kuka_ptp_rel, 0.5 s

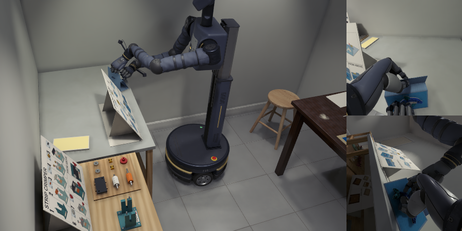R joints 15 24 -20 80 -59 43 51, 594 -108 42, 72 49 -49, -4 74 67, 5, tips 17 31 107, 19 58 109, 7 44 68, -10 42 60, -21 40 55. L joints 75 -3 -87 68 30 -82 128, 649 -110 129, 31 -35 -88, -74 -67 1, 0, tips 15 -37 124, 17 -51 125, 7 -45 62, -10 -42 56, -22 -41 51. Torso joints 699. Base. Camera 669 1838 1257, -18 -77 -62, -98 20 5

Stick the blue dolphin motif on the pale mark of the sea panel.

R: PTP_REL {A1 -3.81, A2 2.97, A3 1.60, A4 6.41, A5 -0.44, A6 -0.97, A7 2.84}
R: GRIP(34.5)
R: SET_thumb({thumb_x -3.2, thumb_y -18.6, thumb_z 8.9})
R: SET_index({index_x -3.3, index_y 23.6, index_z 6.5})
R: SET_middle({middle_x 0.1, middle_y -1.1, middle_z 4.6})
R: SET_ring({ring_x 0.1, ring_y -1.7, ring_z 2.9})
R: SET_little({little_x 0.6, little_y -1.0, little_z 3.1})
L: PTP_REL {A1 2.73, A2 0.54, A3 1.94, A4 2.23, A5 2.02, A6 -2.96, A7 -1.29}
L: GRIP(28.9)
L: SET_thumb({thumb_x 0.3, thumb_y 23.4, thumb_z 0.3})
L: SET_index({index_x -1.3, index_y -27.4, index_z 0.3})
L: SET_middle({middle_x 0.0, middle_y 0.2, middle_z 4.9})
L: SET_ring({ring_x 0.1, ring_y 1.5, ring_z 6.7})
L: SET_little({little_x -0.4, little_y 1.0, little_z 4.0})
